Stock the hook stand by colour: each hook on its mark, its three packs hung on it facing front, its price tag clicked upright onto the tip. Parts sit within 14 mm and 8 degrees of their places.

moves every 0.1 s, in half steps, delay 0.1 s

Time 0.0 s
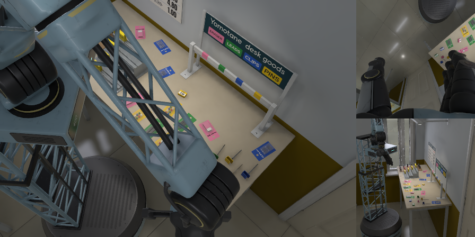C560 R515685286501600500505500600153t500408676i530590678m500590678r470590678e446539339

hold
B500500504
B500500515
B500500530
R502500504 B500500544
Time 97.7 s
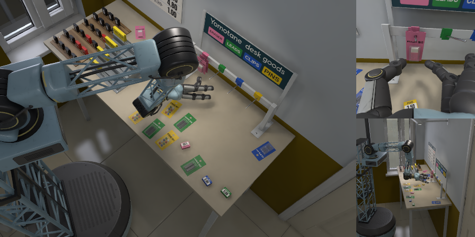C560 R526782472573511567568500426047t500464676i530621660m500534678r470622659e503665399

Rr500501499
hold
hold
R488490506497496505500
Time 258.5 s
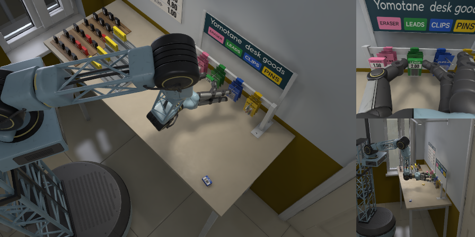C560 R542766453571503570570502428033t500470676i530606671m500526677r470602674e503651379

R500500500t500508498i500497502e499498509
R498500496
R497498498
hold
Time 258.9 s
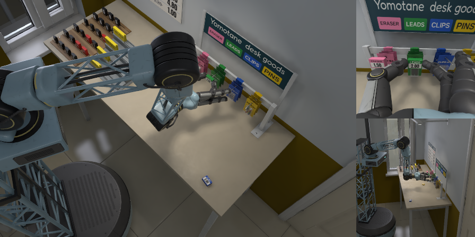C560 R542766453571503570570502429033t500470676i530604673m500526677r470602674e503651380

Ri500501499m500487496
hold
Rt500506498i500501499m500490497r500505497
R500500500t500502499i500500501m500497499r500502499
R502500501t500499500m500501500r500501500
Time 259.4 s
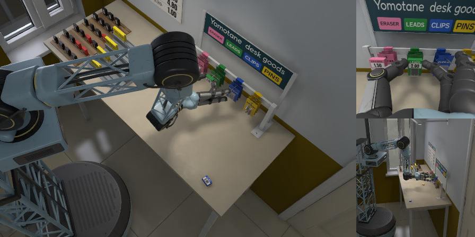C560 R541766453572503570570502428033t500470676i530603673m500526677r470602674e503651380

R502500501
R500500500r500499501
R491500489t500499500r500499501
R479500478t500497500i500504498m500503500r500503498
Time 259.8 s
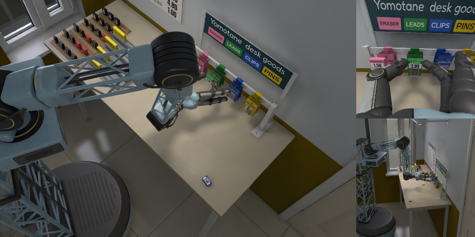C560 R542766453572503570570502428036t500468676i530603673m500528678r470603673e503651380

R473500472t500493500i500508495m500508500r500508495
R476500478t500494500i500514490r500510493
R486500488i500512491r500511492
Ri500507494r500510493
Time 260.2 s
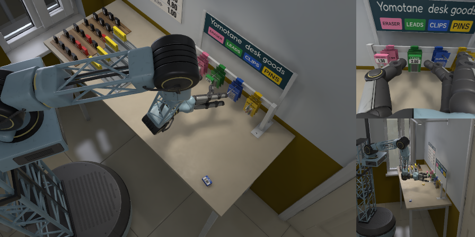C560 R537766448572504570570502428047t500463676i530610669m500533678r470609670e503651377

Ri500507495r500512491
Rr500510492
R500500497t500502500i500512490m500499500r500507494
R502504487495504504500i500509492m500497500r500503497
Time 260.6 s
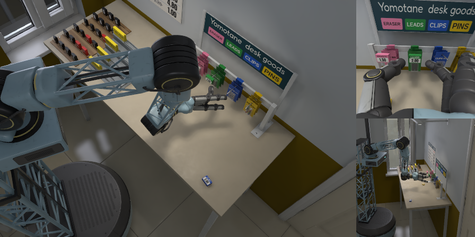C560 R537766448572504570570502428051t500462676i530615665m500535678r470621660e503651377

R504508473487508508500t500505499i500505496m500492499r500499501
R507512459481512513500t500501500i500505496m500499500r500501499
R511516446475514519500
R515522430470518525500
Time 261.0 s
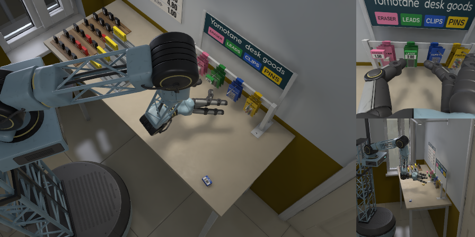C560 R537768443574512566566500425043t500465675i530621660m500531677r470624658e502646376

R515526415464522531500
R514530403458524536500r500502498e454402514
R514532395456524542500e447398524
R513536390455524547500e447406524
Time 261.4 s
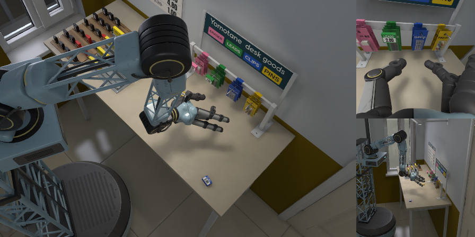C560 R540773429577536552557495418046t500464676i530625657m500533678r470623658e496631375

R512536389457522548500e450422523
R511536390461518549500e458438522
R508536391463516550500
R509536389467514550500
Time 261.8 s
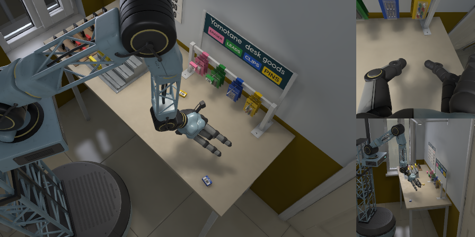C560 R542782403564573523547486413046t500464676i530625657m500533678r470623659e487616378

R507538388472510551500
R504538386478506553500
R501540386482502553500
R499536392487498550500
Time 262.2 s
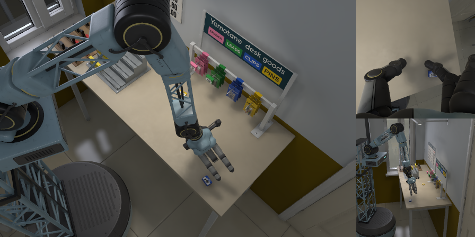C560 R543790380536593504545486412046t500464676i530625657m500533678r470623659e486615375

R499532407495496543500
R499526428499494533500
R499520448500496524500
R501512471500496514500
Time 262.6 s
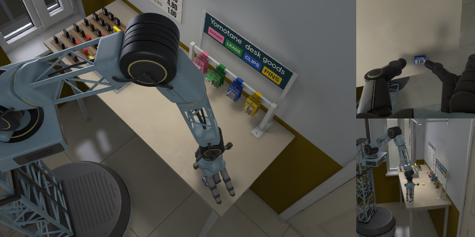C560 R542797361507600500550497413046t500464676i530625657m500533678r470623659e490622359

R501506488
R500500497
hold
hold
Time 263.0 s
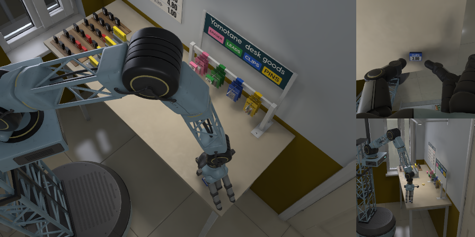C560 R542799357500600500552500414046t500464676i530625657m500533678r470623659e492625355

hold
R504518501500496500500
R508534503500492500500
R508540503500492500500
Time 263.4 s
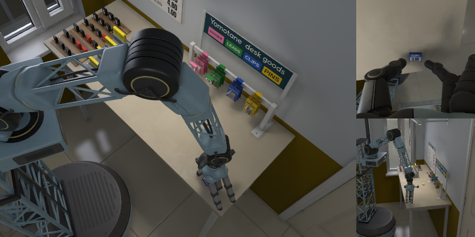C560 R542800357500600500552500415046t500464676i530625657m500533678r470623659e492626355

R505534503500494500500t500501500m500499500r500502498
R499522502t500505500m500496500
R499514502
R501506498
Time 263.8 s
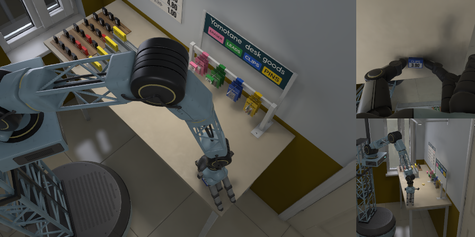C560 R543807358500600500556500417043t500466676i530625657m500532678r470622659e495632355

Rt500504500m500496500
Rt500505500
Rm500496501
Rm500496501
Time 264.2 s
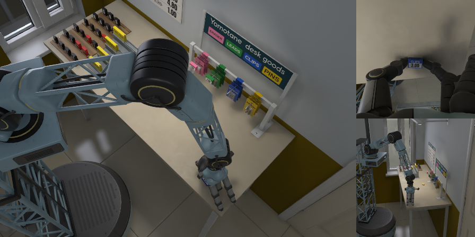C560 R543807358500600501556501417039t500467676i530625657m500529677r470622660e495632355

Rt500505500
Rt500502499i500498501m500497499r500502498
R500508500t500504499i500494505m500496499r500498501
Ri500493506r500496503
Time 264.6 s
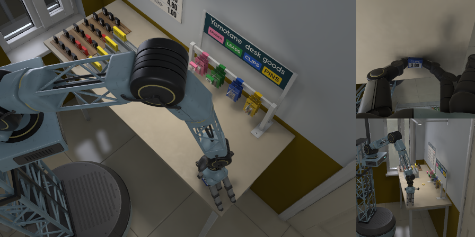C560 R543807358500600500556500417035t500468676i530623658m500527678r470621660e495632355

Rt500505499i500492506m500494499r500496504
Ri500492506r500498501
Ri500492506
R500504500i500492505r500498502
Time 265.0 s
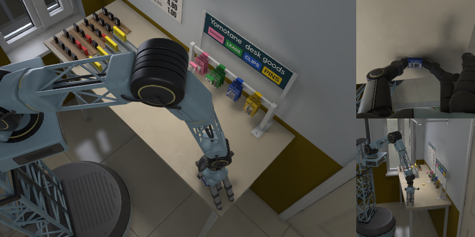C560 R543807358500600500556500417035t500469676i530614665m500526678r470614665e495632355

R500486500i500492505r500494504
R501466506500502497500
R503452524499504487500r500497502
R502452546499508477500m500494498r500497502
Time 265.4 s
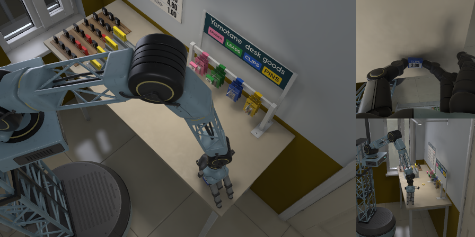C560 R543802359501600500555499417034t500469676i530606670m500527678r470609669e494629355

R505458559496508471500
R507466561497508469500
R506470568498508467500
R508466583504506459500e474472614
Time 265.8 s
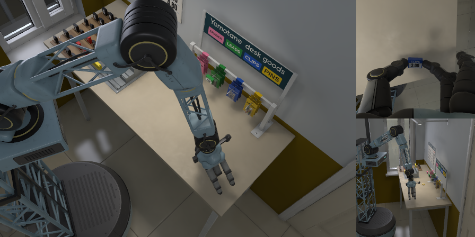C560 R545794370522598498549488414034t500469676i530606671m500527678r470608670e489619370

R510458602507504451500e472476614
R507456612515498447500e478486580
R511458607520492446500e493500541
R510460602529486447500e511516498
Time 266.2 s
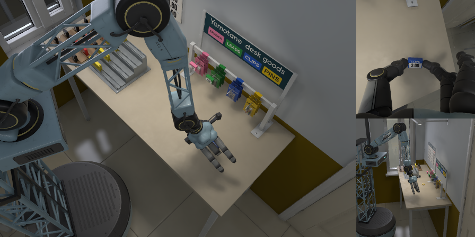C560 R547786391552585504542478412034t500469676i530606671m500527678r470607670e484614389

R511464600536480452500e529534469
R511466593542476454500
R512470584544474455500
R512474574546474459500
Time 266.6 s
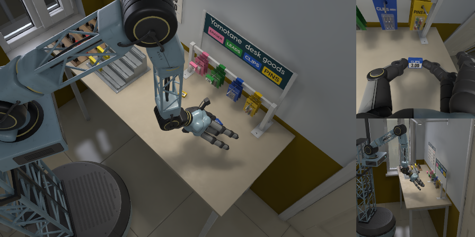C560 R550777411574560530548484414034t500469676i530606671m500527678r470607670e488619387

R512478567546472462500
R511482554544472465500
R512486542541472470500e542594454
R512488532534476475500
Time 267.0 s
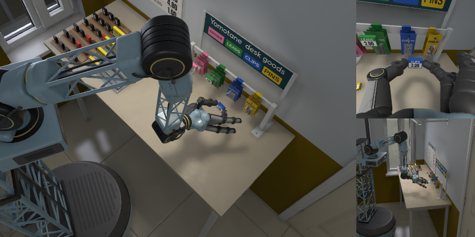C560 R553772424577528557560495420034t500469676i530606671m500527678r470607670e498635376

R511492527529480479500
R506494519521486483500
R505498511515490489500
R503498507
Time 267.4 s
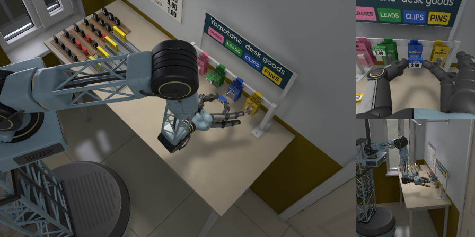C560 R554770430572507569569500428034t500469676i530606671m500527678r470607670e503649371

hold
R502500501501500498500
hold
hold
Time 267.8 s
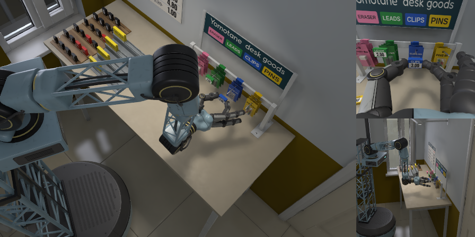C560 R555770430571504570570500429034t500469676i530606671m500527678r470607670e504651370

hold
R505488506
R512478511501502498500
R515478513
R514488512500502500500
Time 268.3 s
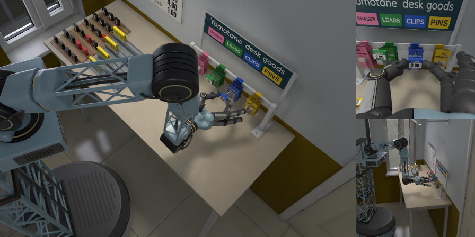C560 R556767431571504570570500429034t500469676i530606671m500527678r470607670e503650370

R514496512
R511500512
hold
hold
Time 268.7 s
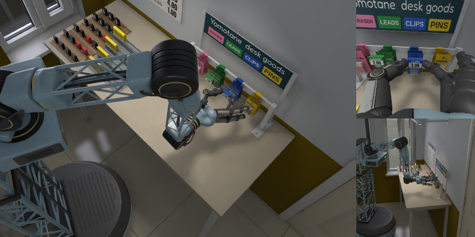C560 R559766434572504569569500428034t500469676i530606671m500527678r470607670e503649371

hold
hold
hold
R503500502t500507499i500499501m500489497r500499500
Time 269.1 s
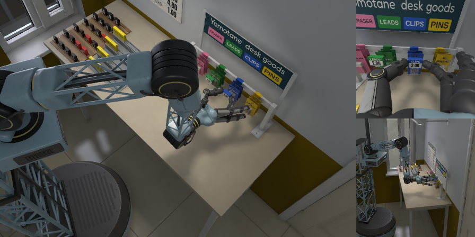C560 R559766434572504569569500428034t500469676i530606671m500527678r470607670e503649371

R507500505t500509498i500495503m500486496r500497502
R509500508i500493504r500495503
R507500507r500493504
R505500506i500495503r500495502
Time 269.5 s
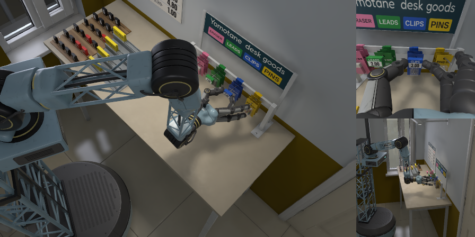C560 R560766435572504569569500428033t500470676i530602673m500526678r470605672e503649372

Ri500496502r500497502
Rr500497501
Rr500496502
Ri500498500r500498501
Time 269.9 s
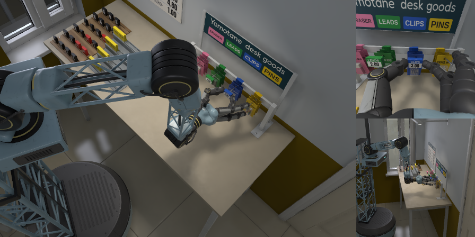C560 R560766435572504569569500428033t500470676i530597676m500526678r470600674e503649372

R500500500r500497501
R495498497
hold
hold
hold
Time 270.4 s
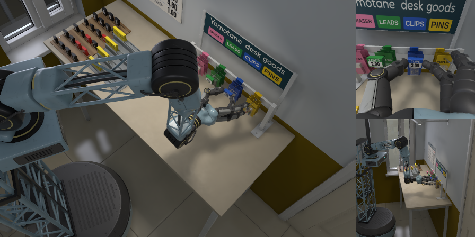C560 R560766435572504569569500428033t500470676i530594676m500526678r470595676e503649372

hold
hold
R500500497
R498500496
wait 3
R500500500t500504499m500493498
R502500501t500501500m500499500
R502500501t500499500m500501500
R498500499
R490500490
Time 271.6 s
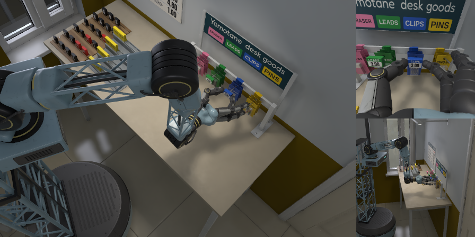C560 R560766435572504569569500428035t500469676i530595676m500527678r470595676e503649371

R479500478t500499500i500502499m500501500r500502499
R475500473t500496500m500504500
R477500477t500493500i500513493m500508500r500514492
R485500487t500494500i500520489r500517491
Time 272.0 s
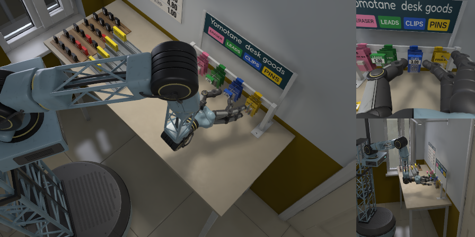C560 R556766431572504569569500428038t500468676i530596675m500528678r470596676e503649369

Rm500505500r500517490
Ri500517489r500515490
Ri500511491r500513490
Ri500508493r500510492
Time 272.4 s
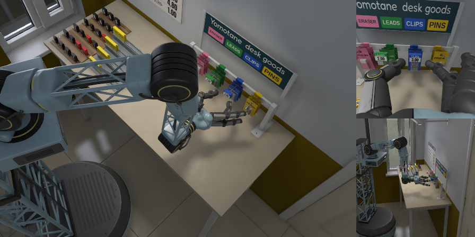C560 R554766430572504569569500428050t500462676i530616664m500535678r470614665e503649368

Ri500503497r500506495
R496502502502504501500t500504500i500504496m500496500
R488504506501508506500t500505500m500495500e499500512
R478510511502516511500t500505500m500495500
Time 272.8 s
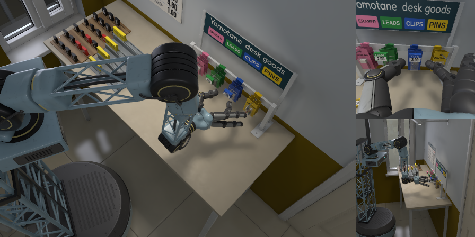C560 R554766430573504569569500427050t500462676i530620661m500535678r470624658e503649368

R469512517504522515500t500506500m500495500
R458520522503528519500t500503499i500505496m500496499
R450524526503534524500t500506499i500502498m500492498r500495504
R443528533502540528500t500501500i500505495m500499500r500500499
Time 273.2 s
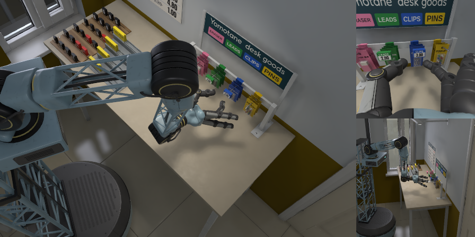C560 R550769432580509560560507420039t500467676i530619662m500530678r470624657e503649371

R437532539502542536500t500503499i500503497m500496499r500499501
R437538539500542539500t500500501i500505496m500503501r500503497
R440540541497540542500
R445540544497538547500r500501499
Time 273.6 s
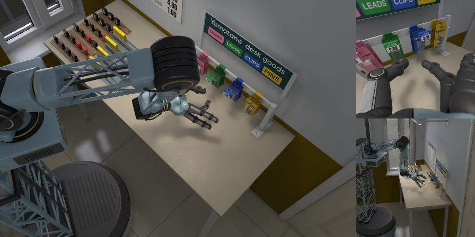C560 R538775438589526537533519407032t500470675i530619662m500526677r470623658e503650378

R451540549497536549500t500499500i500504496
R457538551496536551500
R466536552495536550500
R471532553496536548500i500504496
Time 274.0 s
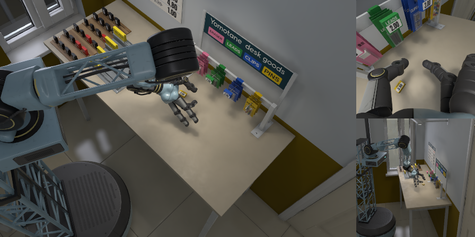C560 R526786447581558510496522403035t500470676i530622659m500528678r470625657e502649385

R475532553496536548500i500503497
R480530554497536547500
R483528552497534542500
R485524546498530538500
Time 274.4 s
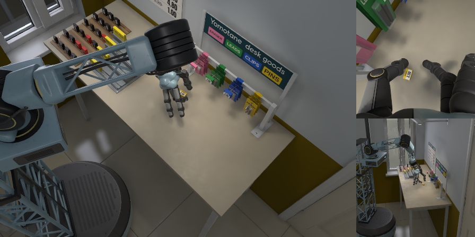C560 R519793457558581490466514407036t500469676i530621660m500528678r470625657e501649392

R490520535498526530500i500503497
R495514528498522523500
R495512521500516517500
R496506517499510512500i500503497
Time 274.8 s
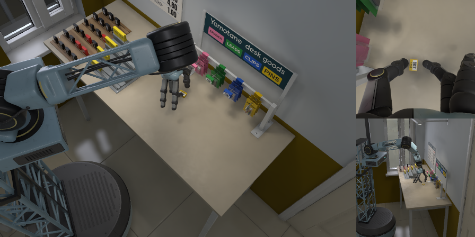C560 R516798465536591480446503416036t500469676i530620662m500528678r470625657e502655395

R498502506501504506500
Ri500503497
Ri500506494
R500500500500500500500i500507494
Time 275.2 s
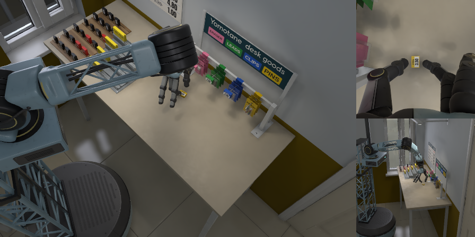C560 R515798467531593479442500418036t500469676i530618663m500528678r470625657e502657396

hold
Ri500503497
Ri500503497
Ri500502498
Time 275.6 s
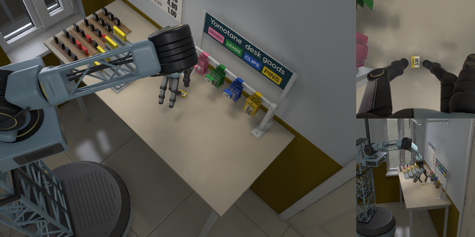C560 R515799467531593479442500418036t500469676i530623659m500528678r470625657e502657396

hold
hold
R503500500i500504496
hold
hold
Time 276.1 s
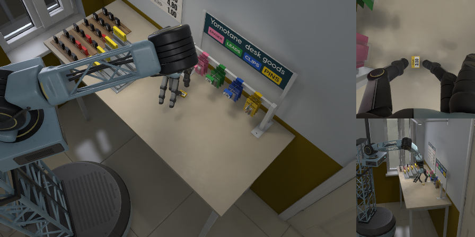C560 R515799467531593479442500418036t500469676i530622659m500528678r470625657e502657396

Ri500504496
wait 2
R500514500500498500500
R498532499500494500500
R498542499500492500500
R500538500t500501500i500503497e505530506
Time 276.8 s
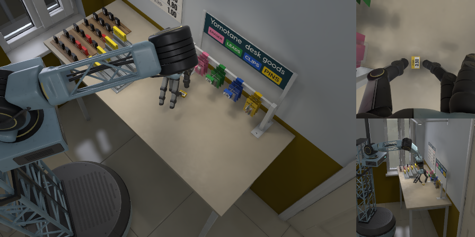C560 R515800467531593479443500418036t500469676i530622660m500528678r470625657e503659396

R499528502500498500500t500504500m500496500e505526503
R500518500t500505500
Rt500504500m500496500
Rt500504500m500496500
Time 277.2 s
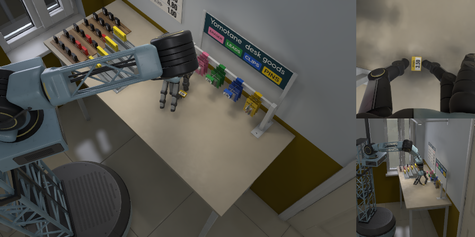C560 R516807468532593480446501416031t500472676i530621661m500526678r470625657e503663397

Rt500505500m500496500
R498510496m500496500
Rm500496500
Rt500505500m500496500
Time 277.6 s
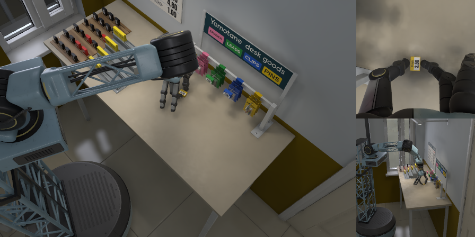C560 R516807468532593481446501416026t500473676i530621661m500522678r470625657e503663397

Rm500496501
Rt500501500m500499500
R498512496t500504498i500502498m500496498r500497503
Rt500505498i500499501m500496498r500494505
Rt500506498i500497503m500495498r500493506
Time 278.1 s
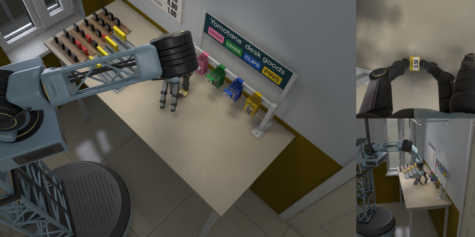C560 R516807468532593481446502416023t500473676i530620661m500519678r470624658e503663397

Ri500496503r500492506
Rr500492506
R496500495i500497502r500492506
R497482493497500500500i500496503r500492505
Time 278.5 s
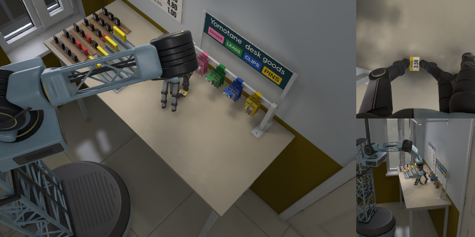C560 R516807468532593481446502416023t500473675i530615665m500519677r470614665e503663397

R501460488501500496500t500505499i500495503r500493505
R502442480506504487500t500503500m500496499r500496502
R502438465513506478500i500498501r500499500
R506440453519508469500i500499501r500502499e492442455
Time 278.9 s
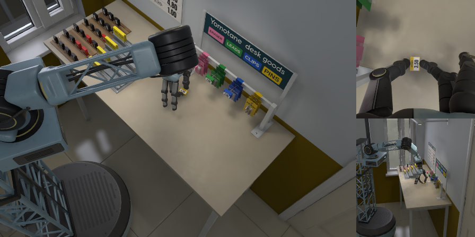C560 R516798465538591483445507417022t500474676i530610668m500520678r470607670e503657394

R510444444525510461500e494452449
R516446438528514456500e497468449
R523450438532514454500i500500499r500501499
R533456438536514452500t500504499m500495499r500499500
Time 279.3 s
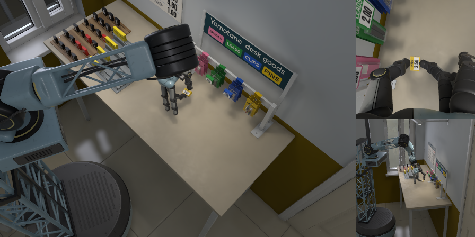C560 R519787453560579494444537425022t500474676i530610669m500520678r470610669e501646384

R543464438539512451500i500499500m500494498r500498501
R552468439541512451500i500498502r500498502
R561472440544508450500i500497502r500497502
R569476439546504452500i500497502
